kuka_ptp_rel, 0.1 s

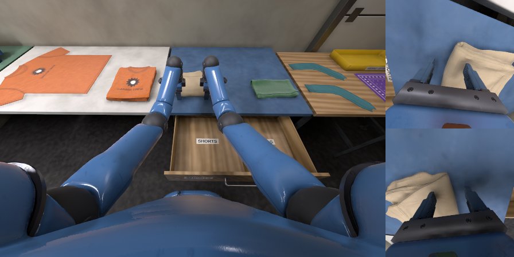R joints -12 56 53 -2 -98 -76, 741 -87 834, 19 0 -98, -98 5 -19, 70. L joints -12 55 54 -2 -99 -76, 740 89 833, 19 0 -98, 98 5 19, 70. Torso joints 495. Base. Head 0 57. Camera 100 0 1408, 54 0 -84, 0 -100 0

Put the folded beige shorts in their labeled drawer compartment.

R: PTP_REL {A1 -0.01, A2 -0.13, A3 -0.13, A4 0.00, A5 0.26, A6 0.02}
L: PTP_REL {A1 0.00, A2 -0.02, A3 -0.32, A4 0.00, A5 0.26, A6 0.00}
